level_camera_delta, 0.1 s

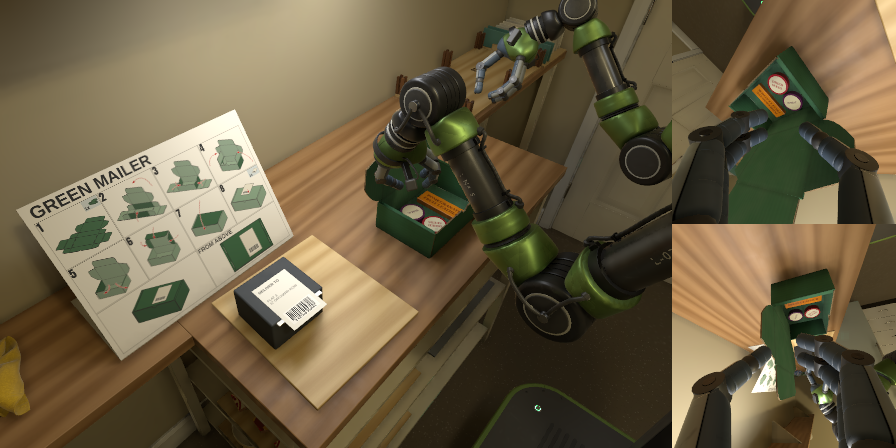R 355 483 975, -53 75 -40, 59 -1 -81, 27, tips 0 -23 145, 12 22 146, -12 21 146. L 150 532 697, 32 87 37, -94 34 2, 34, tips 0 25 145, 12 -26 146, -12 -25 147. Base. Camera 720, 1 68 73, 100 -1 0

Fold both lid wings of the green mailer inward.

R470508503500491501500t500499500i500500500m500500500 L452478502527537507494t500497500i500503500m500504500 B500500500
